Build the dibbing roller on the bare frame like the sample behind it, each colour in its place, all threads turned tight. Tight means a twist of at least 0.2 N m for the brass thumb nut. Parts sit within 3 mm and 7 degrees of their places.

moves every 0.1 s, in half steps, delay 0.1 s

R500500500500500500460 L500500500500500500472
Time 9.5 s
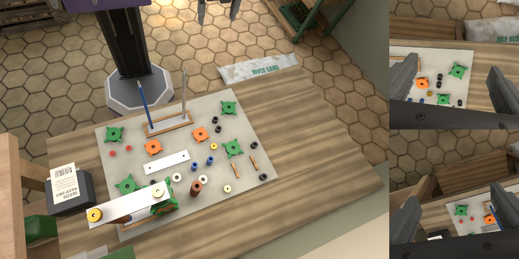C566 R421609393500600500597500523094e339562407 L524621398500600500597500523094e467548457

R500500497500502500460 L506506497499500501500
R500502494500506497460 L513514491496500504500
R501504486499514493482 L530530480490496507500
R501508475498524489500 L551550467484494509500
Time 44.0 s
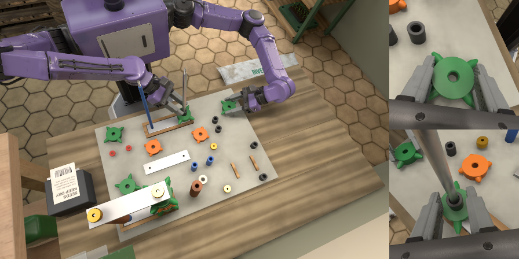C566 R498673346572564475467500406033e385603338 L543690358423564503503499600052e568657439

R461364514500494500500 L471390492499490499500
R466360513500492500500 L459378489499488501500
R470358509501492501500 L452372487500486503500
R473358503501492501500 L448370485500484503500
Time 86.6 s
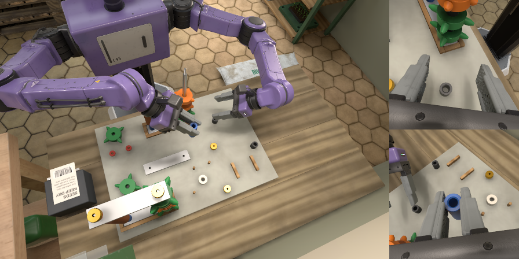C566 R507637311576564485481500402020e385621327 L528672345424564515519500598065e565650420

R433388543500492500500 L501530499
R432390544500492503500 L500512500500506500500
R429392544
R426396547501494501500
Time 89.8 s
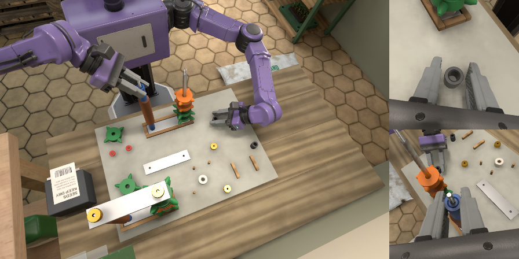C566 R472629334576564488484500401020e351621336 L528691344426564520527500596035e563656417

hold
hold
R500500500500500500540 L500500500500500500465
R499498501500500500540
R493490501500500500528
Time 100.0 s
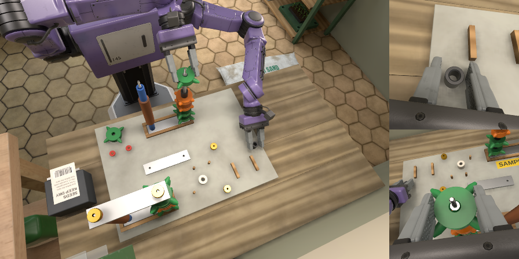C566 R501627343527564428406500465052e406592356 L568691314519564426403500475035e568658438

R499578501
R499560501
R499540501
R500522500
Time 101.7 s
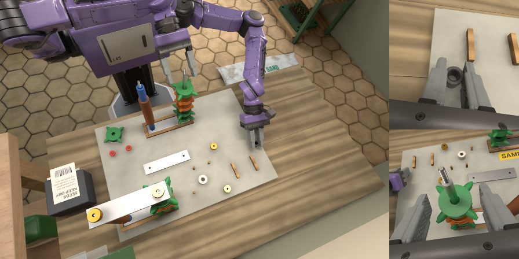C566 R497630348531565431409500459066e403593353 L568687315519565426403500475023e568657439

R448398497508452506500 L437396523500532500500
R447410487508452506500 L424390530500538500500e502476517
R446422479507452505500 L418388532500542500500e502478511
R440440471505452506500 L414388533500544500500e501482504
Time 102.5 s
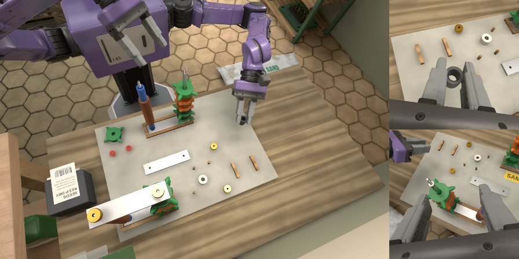C566 R478604343557572461443500418066e374599342 L545653324489564424401500515023e569649441

R423502435501452504500 L411392539501546501500
R421510429501450504500 L411390539500546500500
R418518423501450504500 L411390539500544500500
R415524420501450504500 L411392539500544500500
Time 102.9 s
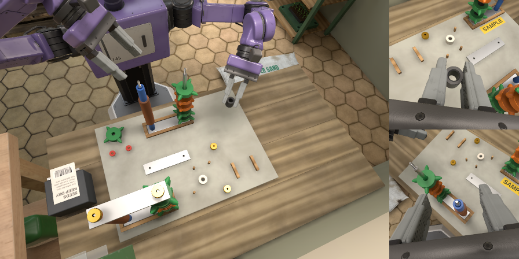C566 R466603333564574479468500405066e362610337 L531635330470565430408500540023e568644437

R415524420500450503500 L408396542501542501500
R414526422498450504500 L404402543501538501500
R415526423498450504500 L401412543499532501500
R418530429498450504500 L404438540e483470461
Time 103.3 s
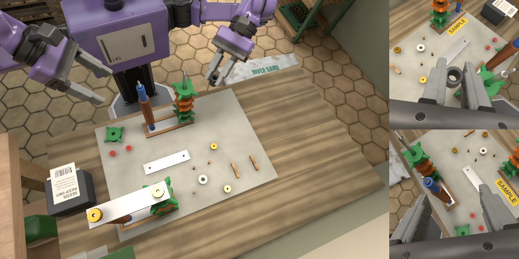C566 R452607319565576498497500400066e353619336 L516617337454565439420500560023e566636429

R425534436500450503500 L414466533500506500500
R433542448500450503500 L433492524500496500500
R442550458500450500500 L454506515500490500500
R450558473499450499500 L474510507
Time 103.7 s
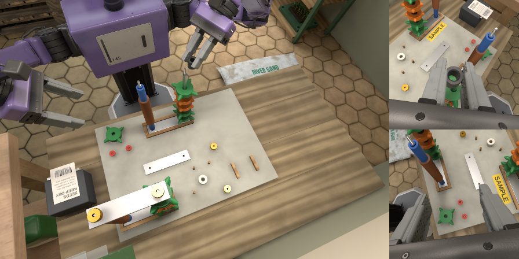C566 R439613308562577516525500403066e350623335 L501609343450565442425500566023e563632424

R458566484500450497500
R468574497500450497500 L496502501
R477580508503450497500
R488590522504450496500
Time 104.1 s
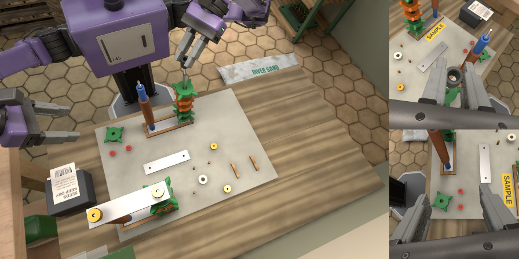C566 R431623305556576533552500414066e348626334 L497611344452564441423500563023e563632424

R496596534506452495500
R504604545506452495500
R509608554507452493500
R512612560507450493500
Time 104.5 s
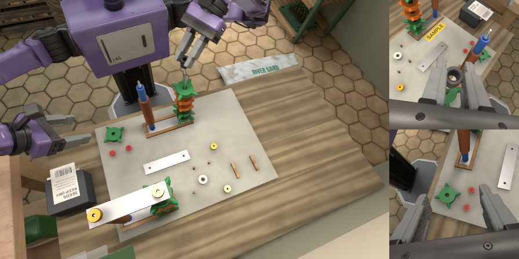C566 R430639309546573550573500432066e347632333 L497611344452564441423500563023e563632424

R513612561509450495500
R513612561509452495500
R512612560510452496500
R511606556510454496500
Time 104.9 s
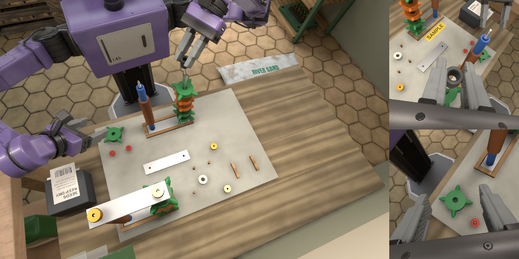C566 R432658319532569565590500455066e348638332 L497611344452565441423500563023e563632424

R509596551509458498500e526534481
R507576540507468499500
R505552528504478499500
R502528514
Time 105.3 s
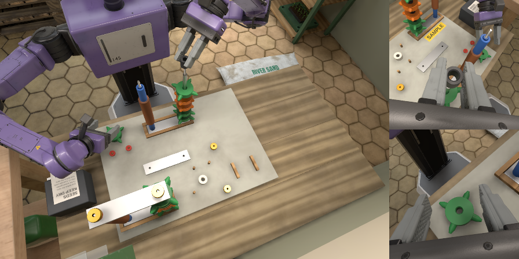C566 R434674328516565574598500479066e352643329 L497611344452564441423500563023e563632424

R501512507500494500500
hold
hold
hold
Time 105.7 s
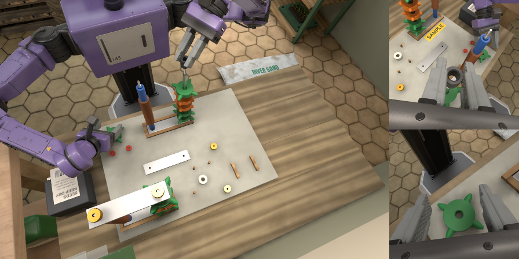C566 R434678330512564576599500484066e353644328 L497611344452564441423500563023e563632424

R500506500 L500510500
R500516500 L500522500
R500532500 L501532499
R500546500 L500536500
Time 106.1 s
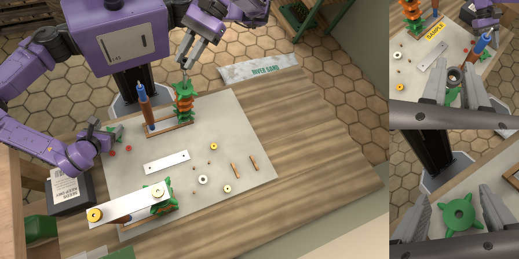C566 R434679330512564576599500484066e353644328 L497613343452564441423500563023e564632425

R500556500 L500534500
R500558500 L499532501
R500550500 L500526500
R500534500 L501524501
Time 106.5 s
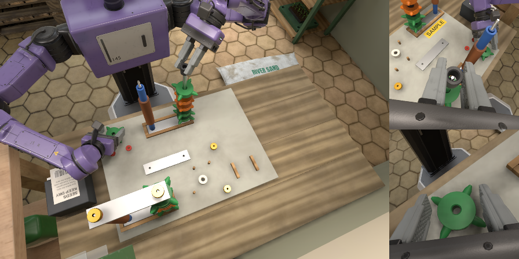C566 R434688330512564576599500484066e353647328 L497618343452564441423500563023e565635427

R500520500 L501528501
L500536500
L500552500
L500564500
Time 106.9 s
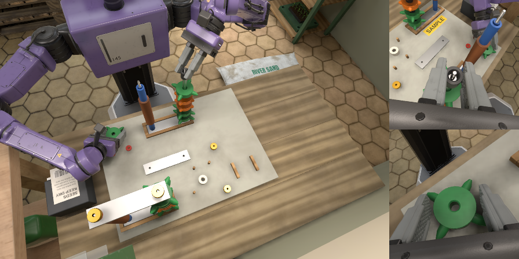C566 R434692330512564576599500484066e353648327 L497623343452564441423500563023e566638428

L500568500
L500558500e508532520
L499542501
L499526501
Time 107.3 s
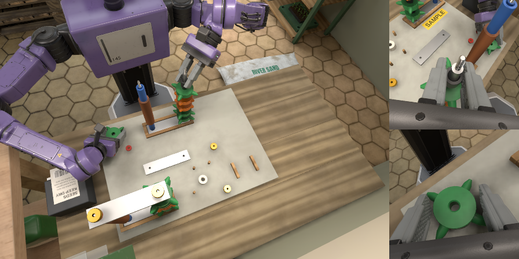C566 R434692330512564576599500484066e353649327 L498634343452564441423500563023e567642432

hold
hold
L500502500
hold
L500500500
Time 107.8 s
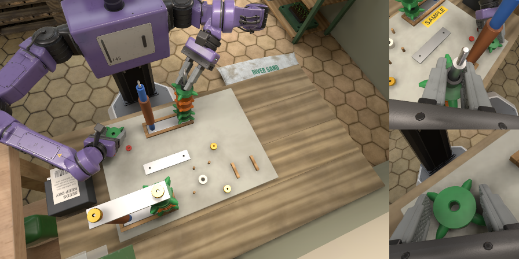C566 R434692330512564576599500484066e353649327 L497636343452564441423500563023e568644433

hold
R500500500500500500460 L500500500500500500520
R500500500500500500460
R500500500500500500460 L503494503
R500500500500500500490 L505486509
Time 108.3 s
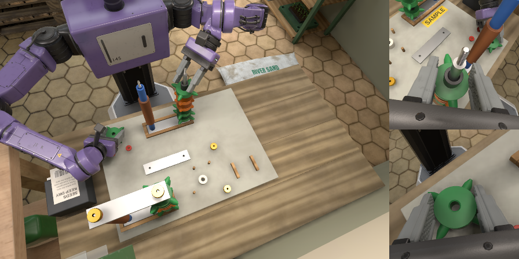C566 R434692330512564576599500484053e353649327 L497636343452564441423500563043e568644433

R500494500500500500490 L518470519
R500482500500500500490 L530454532e502480531
R501458501500502500500 L547454539500504500500e504482548
R504430504500506500500 L561470542500508500500
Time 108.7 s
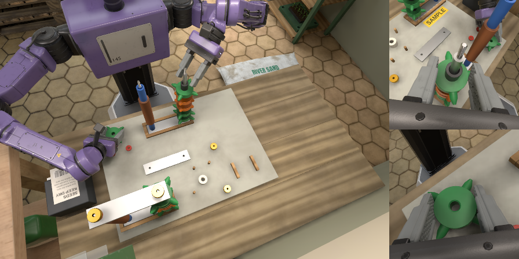C566 R434690330512564576599500484053e353649327 L501631347452564441423500563043e568643435

R511404509500514500500 L568498527501508501500
R519384512500520500500 L572524501501504501500
R525374515500526500500 L569542463500494500500
R530370521500530500500 L564552427500482500500
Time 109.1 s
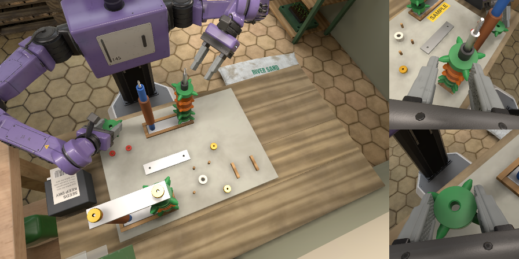C566 R436674331518565574597500476053e352645328 L512631350449564443425500566043e568643444

R536370527501532499500 L556558399500474500500
R541374533501532499500 L546560381500468500500
R547378539501530499500 L535562375500468500500
R552380542501528499500 L522564373499468499500
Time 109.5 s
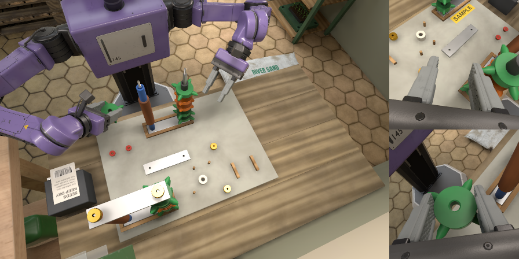C566 R442653335531565569591500459053e350639330 L521640334458564436416499555043e568645441

R556382546501528499500 L512570377499472499500e488518419
R559386549501528499500 L500574380499474499500
R562390552501528499500 L492580382500478500500
R566392551501528499500 L485580386500480500500
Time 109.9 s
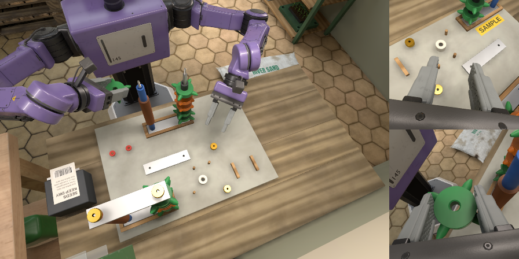C566 R451634343542565564584500445053e354633330 L523652314468565431409500541043e567647428

R575396548501530499500 L479584389499482499500
R585402544501532499500 L473584391497484500500
R599414534500536500500 L471582396497486500500
R612428521501542499500 L473578403497486500500
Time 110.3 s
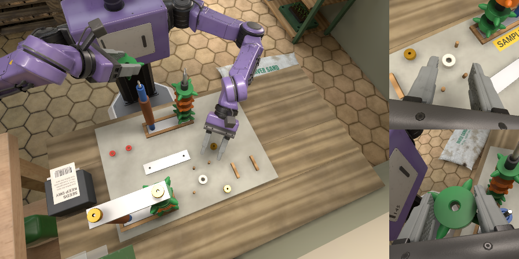C566 R464617351552565556573500432053e362624329 L520666296475565428405500533043e562650414

R624450505501546499500 L478566420
R632472490500548497500 L483548440499492499500
R631494477499546499500 L487528463
R623510468499542499500
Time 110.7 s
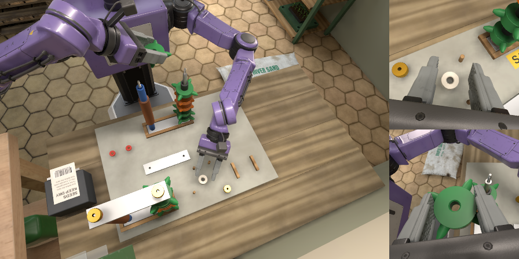C566 R484609352564564542554501416053e374615331 L517676283479565427404500527043e555654403

R602516469499534499500 L496504493499498501500
R573516473499526499500
R545512481499516499500
hold
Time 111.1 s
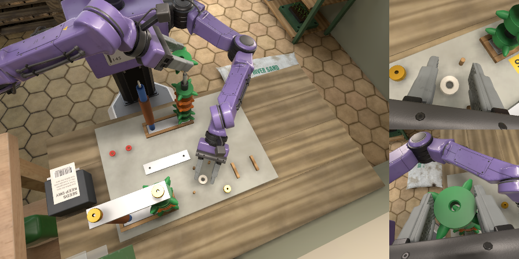C566 R500610348571564529538500407053e385611333 L516678281480564426404500526043e554655401

R507504493
hold
hold
hold
R501510499500516500500 L500506500
